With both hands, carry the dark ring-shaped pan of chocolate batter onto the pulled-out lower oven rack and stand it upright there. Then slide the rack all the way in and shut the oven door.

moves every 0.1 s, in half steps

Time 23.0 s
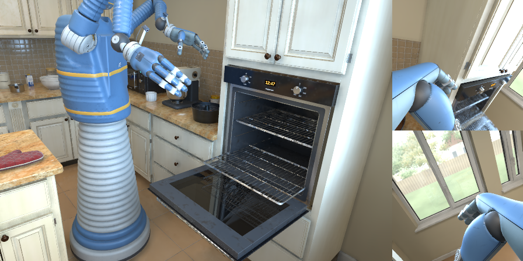C521 R486560539579559514522494403154t526483696i537667699m507668700r478668694e411434610 L498544698529565429407502464154t526517696i537333699m507332700r478331694e420466833

R497496502 L497498502
R497500502 L497500502
R497508502e508516502 L497508502e507512496
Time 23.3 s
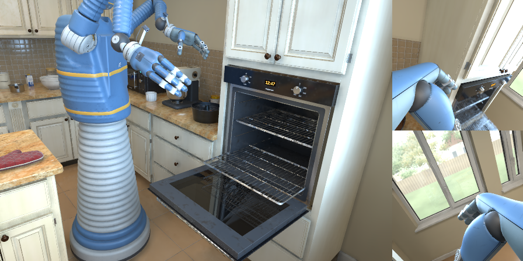C521 R486560539579559515522494403154t526483696i537667699m507668700r478668694e411434610 L498544699529565429407502464154t526517696i537333699m507332700r478331694e420466833

R497518499e508528502 L498518501e507524496
R497532499e507540503 L498532501e505538497
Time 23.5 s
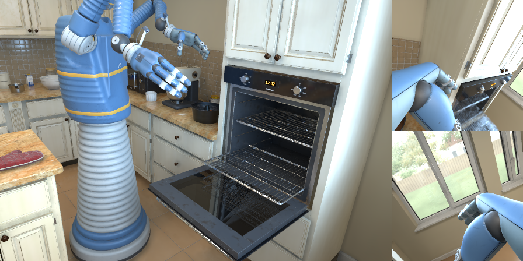C521 R486562539579559514522494403154t526483696i537667699m507668700r478668694e412435610 L498546699529565429407502464154t526517696i537333699m507332700r478331694e420468833

R497542499e508550502 L498542501e508550497
R497552502e513558498 L496554501e511556498
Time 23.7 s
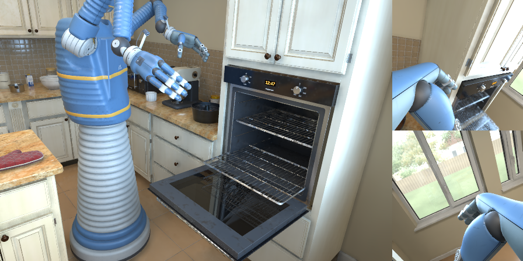C521 R486565539579559515522494403154t526483696i537667699m507668700r478668694e412439610 L498550699529565429407502464154t526517696i537333699m507332700r478331694e420471833

R497556502e517562496 L496556501e512558497
R497556502e517562496 L497556502e512558497
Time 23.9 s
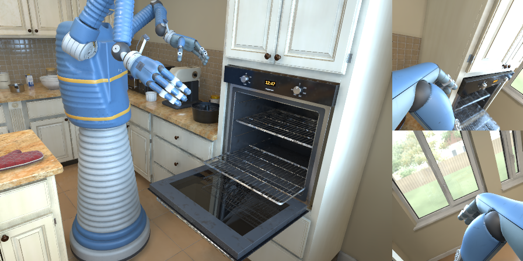C521 R486571539579559514522494403154t526483696i537667699m507668700r478668694e413444610 L498555699529565429407502464154t526517696i537333699m507332700r478331694e421477833

R498548501e510556501 L497548502e508552497
R498544501e507554503 L497546502e505550497
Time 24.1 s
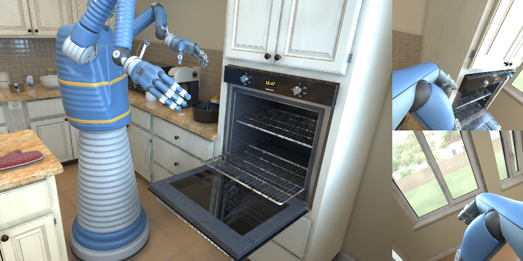C521 R486576539579559514522494403154t526483696i537667699m507668700r478668694e413449609 L498560699529565429407502463154t526517696i537333699m507332700r478331694e421481833

R496544501e507554503 L496544501e505550497
R496544501e505554504 L496546501e505550497
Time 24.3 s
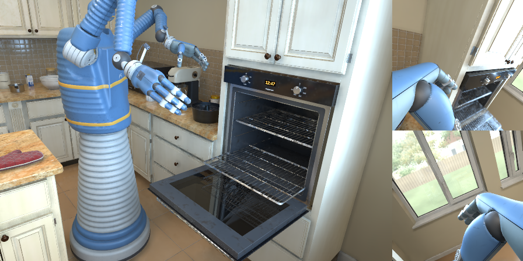C521 R486580539579559515522494403154t526483696i537667699m507668700r478668694e413453609 L498564699529565429407502464154t526517696i537333699m507332700r478331694e421485833

R496546501e507556503 L498546501e507552496
R498546501e505554504 L498546501e505552497
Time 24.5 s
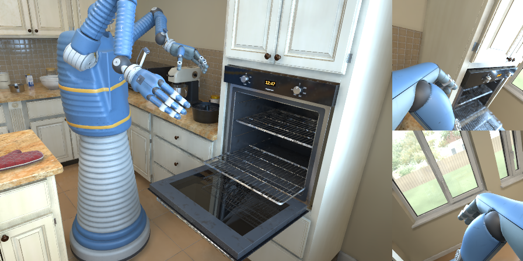C521 R486584539579559515522494403154t526483696i537667699m507668700r478668694e413458609 L498569699529565429407502464154t526517696i537333699m507332700r478331694e421490833

R498548501e507556503 L498548501e505554497
R498550501e508558502 L497550502e505554497
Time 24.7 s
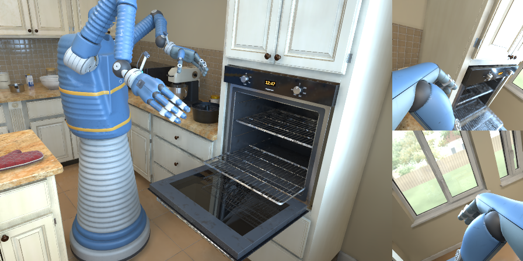C521 R486589539579559515522494403154t526483696i537667699m507668700r478668694e413462609 L498573698529565429407502464154t526517696i537333699m507332700r478331694e421494833

R497546502e507556503 L497548502e505554497
R497546502e507554503 L497546502e505552497
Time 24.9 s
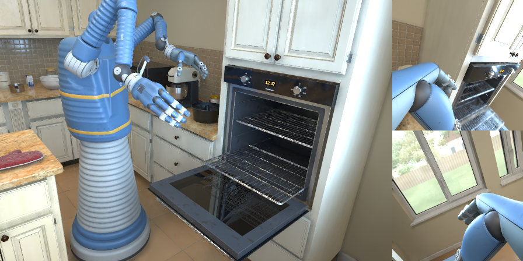C521 R486593539579559515522494403154t526483696i537667699m507668700r478668694e413467609 L498578699529565429407502464154t526517696i537333699m507332700r478331694e421499833

R497542502e505552504 L498542501e505550497
R496544501e507552503 L498544501e505550497
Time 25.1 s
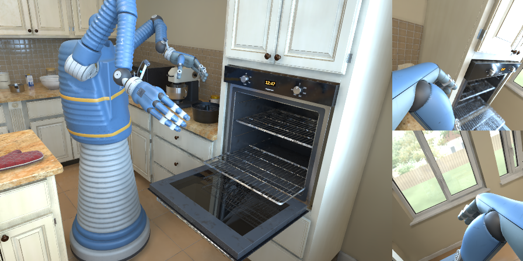C521 R486598539579559515522494403154t526483696i537667699m507668700r478668694e413471609 L498582699529565429407502464154t526517696i537333699m507332700r478331694e421503833

R497544499e507552503 L497544499e505550497
R497546499e507554503 L496548501e505552497
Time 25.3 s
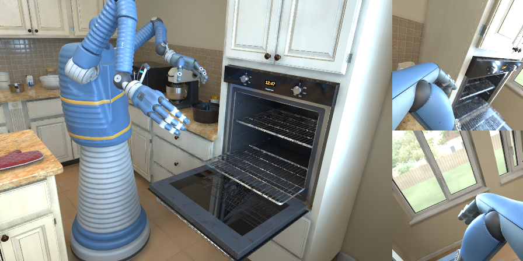C521 R486602539579559515522494403154t526483696i537667699m507668700r478668694e413475609 L498586699529565429407502464154t526517696i537333699m507332700r478331694e421508833

R498546501e505554504 L496546501e505552497
R497548502e507556503 L497548502e505552497
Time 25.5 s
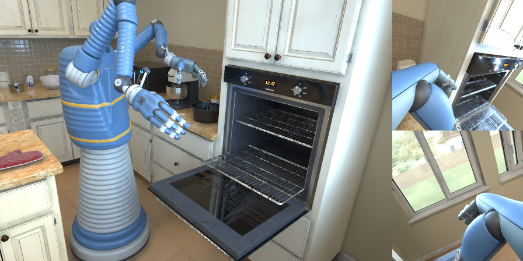C521 R486606539579559515522494403154t526483696i537667699m507668700r478668694e413480609 L498591698529565429407502464154t526517696i537333699m507332700r478331694e421512833

R497546502e507556503 L498546501e505552497
R497542502e503552505 L498544501e503550498
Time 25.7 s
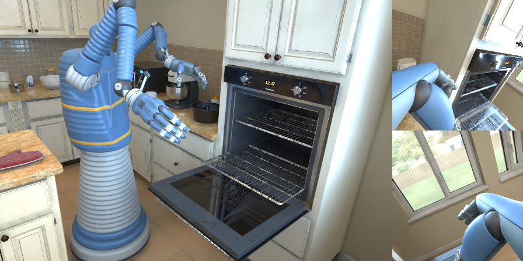C521 R486611539579559515522494403154t526483696i537667699m507668700r478668694e413484609 L498595699529565429407502464154t526517696i537333699m507332700r478331694e421516833

R498534501e497546509 L498534501e499546498
R498522501e497534509 L497522502e499534498
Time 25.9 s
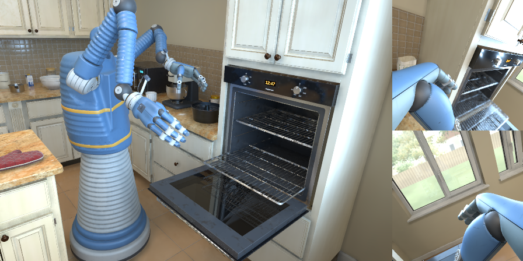C521 R486615539579559515522494403154t526483696i537667699m507668700r478668694e412488610 L498599698529565429407502464154t526517696i537333699m507332700r478331694e421521833

Re500520507 L497510502e501520497
hold
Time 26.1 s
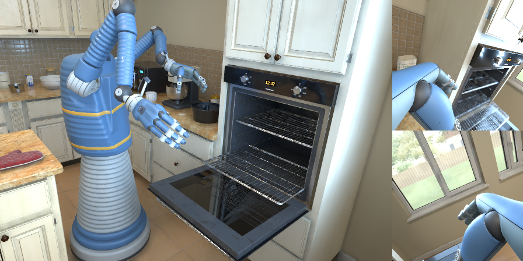C521 R486616539580559515522494403154t526483696i537667699m507668700r478668694e411490610 L498600699529565429407502464154t526517696i537333699m507332700r478331694e420523833

hold
R497500499
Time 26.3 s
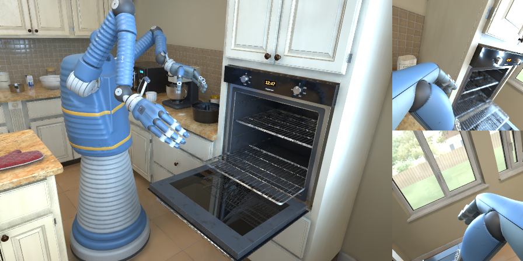C521 R486616539579559514522494403154t526483696i537667699m507668700r478668694e411490610 L498600699529565429407502464154t526517696i537333699m507332700r478331694e420523833

hold
hold
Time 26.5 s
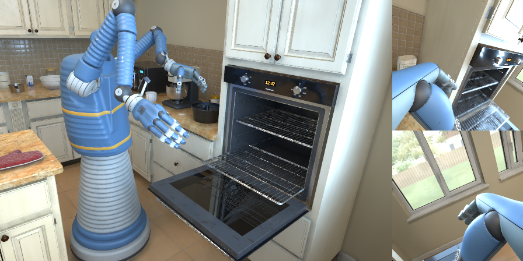C521 R486616539579559515522494403154t526483696i537667699m507668700r478668694e411490610 L498601699529565429407502464154t526517696i537333699m507332700r478331694e420523833

R504512524501500502500t500504501i500496501m500496500r500496500 L506500513499496503500t500496501i500504501m500504500r500504500
R512528547502502506500t500511502i500489501m500488500r500488500 L516504528499492506500t500489502i500512501m500512500r500512500
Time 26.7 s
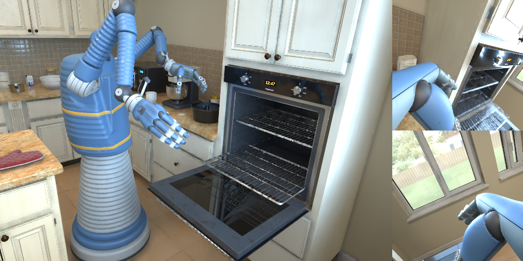C521 R486616540579559515522494403154t526484697i537666699m507667700r478668694e412490610 L498601699529565429407501463154t526516697i537334699m507333700r478332694e420523833

R521544584502502511500i500488501m500488500r500488500e544532593 L528506546497486509500i500513501m500512500r500512500
R531550609502502513500t500514500i500488500m500488500r500488500e540536624 L535510561496482512500t500486500i500511500m500512500r500512500
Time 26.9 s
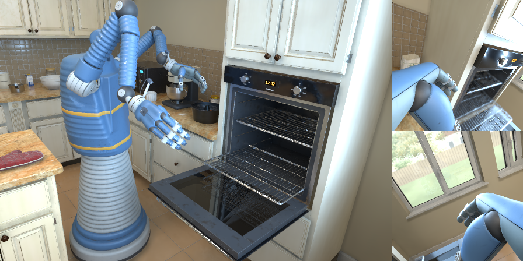C521 R488620545578561515522496402139t527492698i537656700m507658700r478658694e415492617 L500602702530565430408499460138t527508698i537345700m507343700r478342694e419523834

R533550631504502517500t500510500i500489500m500488500r500488500e515524622 L534510571495478515500t500489500i500511500m500512500r500512500
R532544641504502517500t500510500i500489500m500488500r500488500e484500589 L529510574495476515500t500490500i500511500m500512500r500512500
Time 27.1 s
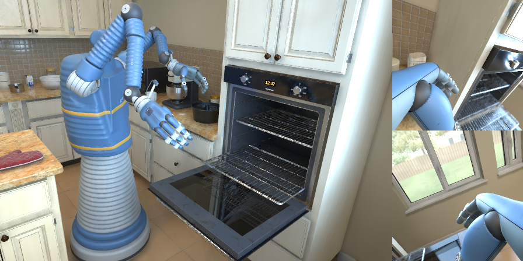C521 R491626556575565514521497402124t527500698i537649700m507651700r478651694e417495629 L504603708531565431411494454123t527499698i537351700m507349700r478349694e417524836

R527534644505502518500t500511500i500489500m500488500r500488500e461480557 L521508572495472518500t500489500i500511500m500512500r500512500
R527528647508498519500t500511500i500489500m500488500r500488500e451474539 L516506568497470517500t500489500i500511500m500512500r500512500
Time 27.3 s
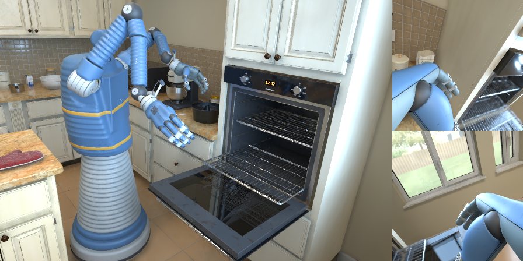C521 R494630569572568513519499402111t527506698i537642700m507643700r478643694e414494636 L507604715533566432416488448110t527494698i537359700m507357700r478357694e415525838

R528522649508496519500t500510500i500489500m500488500r500488500e451474532 L513506568498468518500t500490500i500511500m500512500r500512500
R531516650509494518500t500509500i500489500m500488500r500488500e455480530 L511508564499468517500t500491500i500511500m500512500r500512500
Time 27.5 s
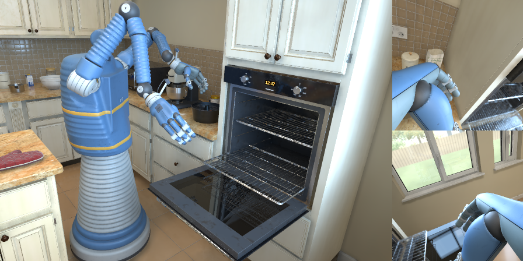C521 R496632582568572514518502402096t527513698i537635700m507635700r478635694e409492642 L508605721535567434422482440096t527487698i537366700m507365700r478365694e413524840

R531508650509494518500t500509500i500488500m500488500r500488500e459484532 L509508566498468516500t500491500i500511500m500512500r500512500
R531504650510492515500t500509500i500488500m500488500r500488500e462488537 L505508563498468516500t500491500i500512500m500512500r500512500
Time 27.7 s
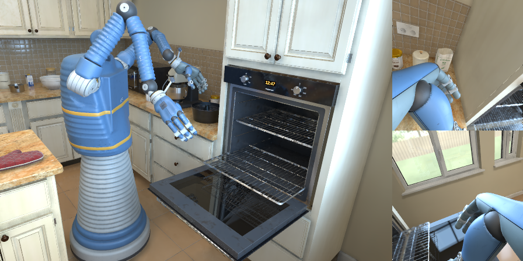C521 R499634596564575515517505402083t527518698i537627700m507627700r478627694e405491648 L510606728538568437429478433083t527482698i537373700m507373700r478373694e412524840

R529498646510490515500t500509500i500488500m500489500r500489500e464494540 L500508562498468516500t500491500i500511500m500511500r500511500
R525496641509490513500t500509500i500494500m500495500r500495500e467502545 L499506558498468516500t500491500i500506500m500505500r500505500
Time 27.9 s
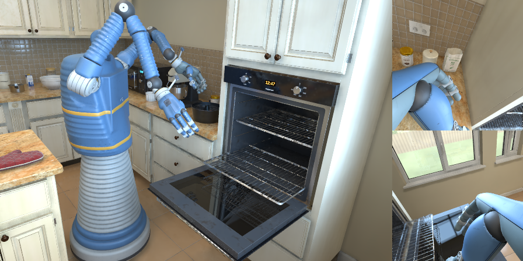C521 R501635609560578517518508402070t527524698i537619700m507620700r478620694e401491654 L510607734540569440437473427070t527476698i537381700m507381700r478380694e410524841

R525492629509490511500t500510500i500496500m500496500r500497500e475502535 L498504552499470513500t500490500i500504500m500504500r500503500
R523490619508490509500t500507499i500494499m500497499e486498512 L496504545500474512500t500493499i500506499m500503499
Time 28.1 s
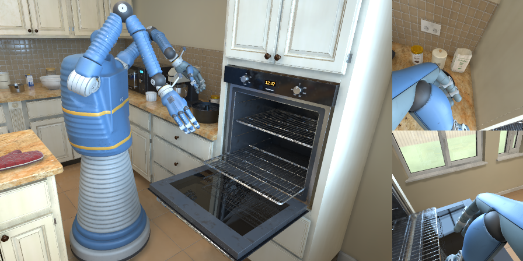C521 R503635622557580520520510403062t527529698i537617700m507617700r478618694e397492661 L510608739543570443446470422062t527470698i537383700m507383700r478382694e410523840

R523490612507490507500t500501500i500499500m500498500e506486462 L494504542499474510500t500499500i500501500m500501500
R525488620507488507500t500506499i500497500m500498500e533474397 L495504547499472510500t500494499i500503499m500502500
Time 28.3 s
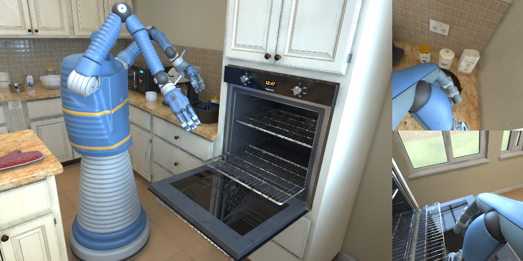C521 R505635633555581522521512403056t527533698i537613699m507615699r478617694e395491661 L510608744545571446453468418056t527467698i537387699m507385699r478383694e409522840

R527486633508488509500t500501500i500503500m500501500e565478348 L493506552499468513500t500499500i500498500m500499500
R531484642510486508500e588496335 L494508557499466513500
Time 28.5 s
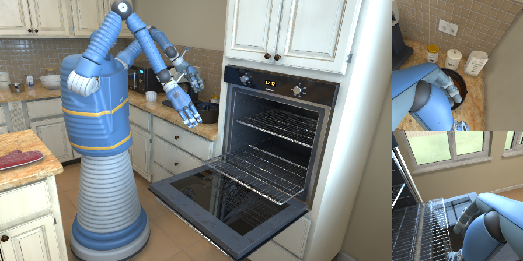C521 R507634645552582525524514404053t527535698i537614700m507615699r478617694e399489650 L510609749547573450462465414053t527465698i537387699m507385699r478383694e409522840

R532480644510486508500m500501500e583514379 L492508558499466513500m500499500
R535480645510484505500e568526436 L489510560499464513500
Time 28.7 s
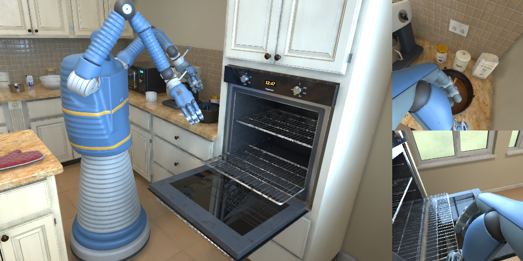C521 R509633658548583527526516405056t527534698i537616699m507616699r478617694e406489639 L510610754549574454473463411055t527465698i537385699m507384699r478383694e408521840

R536478646511482502500e568536458 L487510561498464511500
R536478646510480501500e566542476 L486510559498464511500
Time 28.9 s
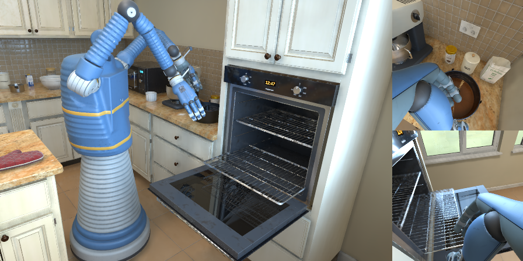C521 R512632672545584531530518406056t527534698i537616699m507616699r478617694e411492637 L509612760551575459484461409055t527466698i537385699m507384699r478383694e408521840

R538478642510480501500e560544497 L487512556498464511500
R540478639509478499500e547542522 L487514554498462511500
